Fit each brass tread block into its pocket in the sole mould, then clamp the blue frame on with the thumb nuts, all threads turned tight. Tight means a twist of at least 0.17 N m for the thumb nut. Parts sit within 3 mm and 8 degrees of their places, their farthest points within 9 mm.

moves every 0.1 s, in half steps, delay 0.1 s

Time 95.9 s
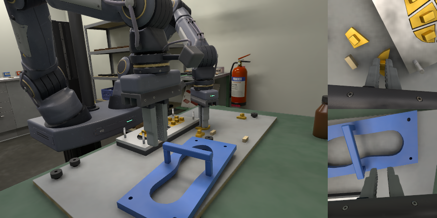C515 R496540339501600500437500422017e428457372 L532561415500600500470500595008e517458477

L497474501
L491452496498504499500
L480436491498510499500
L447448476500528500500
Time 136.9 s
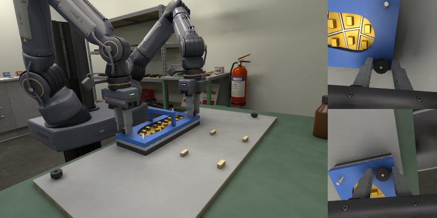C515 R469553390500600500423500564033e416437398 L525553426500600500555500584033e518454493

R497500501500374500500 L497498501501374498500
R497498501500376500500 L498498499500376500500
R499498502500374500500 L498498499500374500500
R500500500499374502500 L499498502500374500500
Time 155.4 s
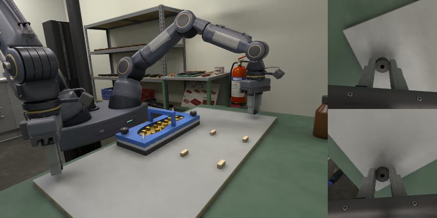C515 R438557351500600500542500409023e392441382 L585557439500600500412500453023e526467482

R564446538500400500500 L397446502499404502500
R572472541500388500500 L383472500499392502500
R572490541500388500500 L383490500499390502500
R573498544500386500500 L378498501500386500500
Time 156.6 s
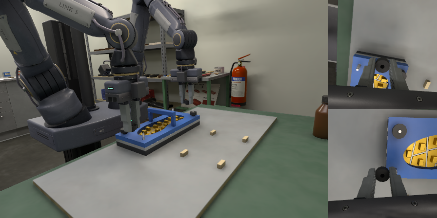C515 R479545375499600500547500589023e410450372 L518546439500600500589500455023e482434486

R517510511501472498500 L454510500499456502500
R505508504 L482508501500480500500
hold
L499498502500500500500
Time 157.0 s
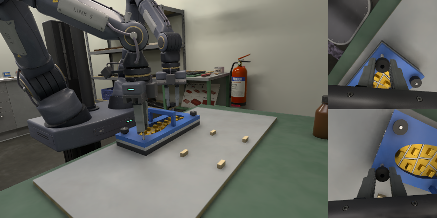C515 R484547378500600500521500598023e415453370 L507547439500600500600500491023e476433486

hold
hold
R497504501 L499506502
R497512503 L500512500
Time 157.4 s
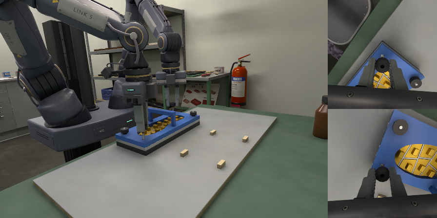C515 R484547378500600500521500598023e414453370 L507547439500600500600500491023e476433486

R497518501 L498518499
R499518502 L498518499
R499518502 L497522501
R499516502 L497526501
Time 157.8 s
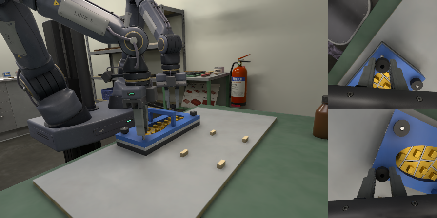C515 R484550378500600500521500598023e416454369 L507549439500600500600500491023e477433484

L497528501
hold
R498502504500498500500
hold
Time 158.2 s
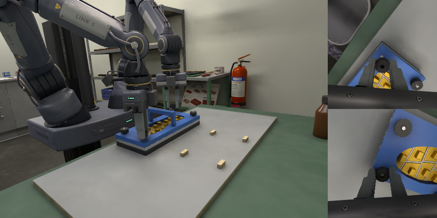C515 R484552378500600500521500598023e417454369 L507549439500600500600500491023e477433484

hold
L499512502
L499498502
L499494502
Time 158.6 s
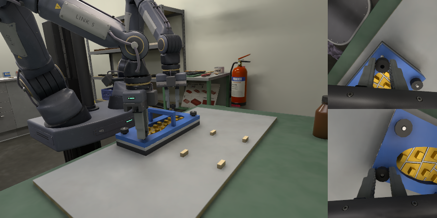C515 R484552378500600500521500598022e416455369 L507549439500600500600500491023e477434484

hold
hold
hold
L497498503
L496500505
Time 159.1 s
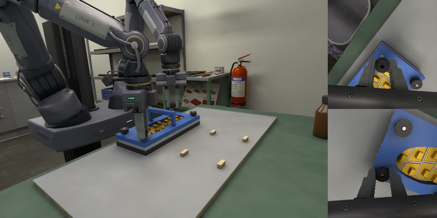C515 R484552378500600500521500598022e416454369 L507548439500600500600500491023e477433485

hold
L498504504
L499512502
L499518502
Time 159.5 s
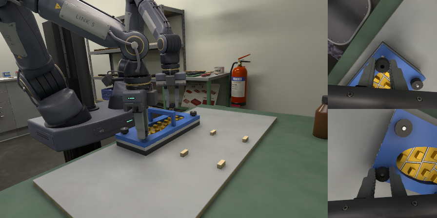C515 R484552378500600500521500598022e416454369 L507549440500600500600500491023e477433485

L499518502
L499514502
hold
hold
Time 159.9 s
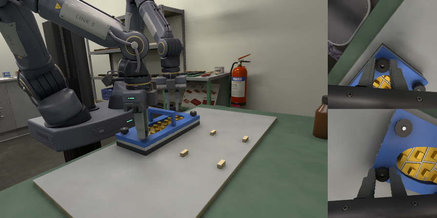C515 R484552378500600500521500598022e416454369 L507552440500600500600500491023e478434482

hold
R499500502500534500500 L497502501500534500500
R499500502500572500500 L497502501500570500500
R499500502500600500500 L497502501500600500500
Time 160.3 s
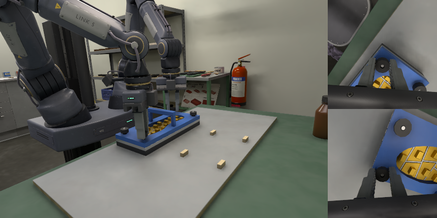C515 R484552378500600500528500596022e416454369 L507552440500600500599500483023e478434483

R499500502500616500500 L497502501500618500500
R499500502500622500500 L497502501500624500500
R499500502500624500500 L497502501500626500500
R499500502500626500500 L497502501500628500500
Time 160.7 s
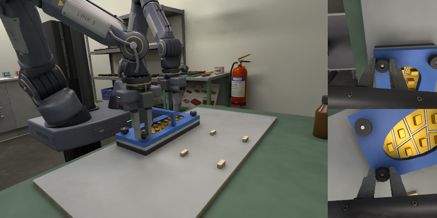C515 R484552378500600500587500550022e418450374 L507552440500600500560500420023e484435487

R499500502501626498500 L497502501500626500500
R499500502501624498500 L497502501498626499500
R499500502501624498500 L497502501498626499500
R499500502501624498500 L497502501500624500500
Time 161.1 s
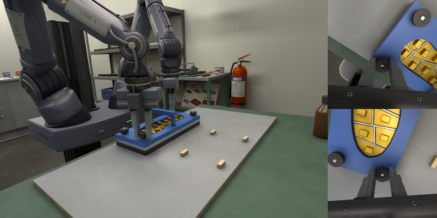C515 R484552378500600500593500464022e421447380 L507552440500600500476500403023e490436491

R499500502501624498500 L497502501500626500500
R499500502501624498500 L497502501498628499500
R499500502501624498500 L497502501500628500500
R499500502501626498500 L497502501500626500500
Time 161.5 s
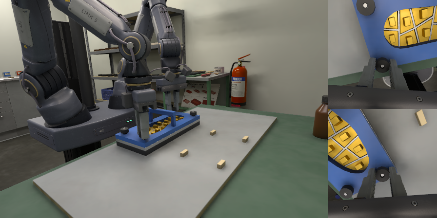C515 R484552378500600500532500405022e423444386 L507552440500600500410500456023e494438494

R499500502501624498500 L497502501500624500500
R499500502501624498500 L497502501500626500500
R499500502500622500500 L497502501500626500500
R499500502500626500500 L497502501500628500500
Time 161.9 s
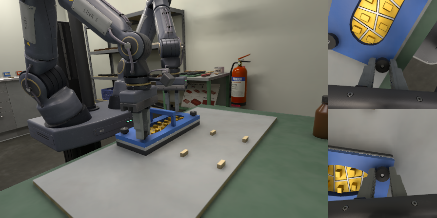C515 R484552378500600500448500415022e426442392 L507552440500600500409500541023e499440496

R499500502499624497500 L498502499500626500500
R499500502500624500500 L498502499500626500500
R499500502500626500500 L498502499500628500500
R499500502500626500500 L498502499500628500500
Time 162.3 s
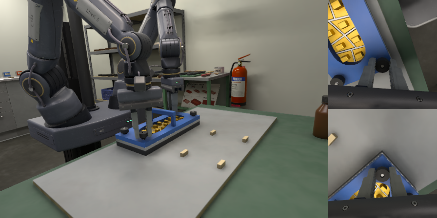C515 R484552378500600500401500485022e430441399 L507552440500600500473500596023e503442499

R499500502500622500500 L498502499500624500500
R499500502498626499500 L498502499500628500500
R499500502500622500500 L498502499500624500500
R499500502500608500500 L498502499500610500500
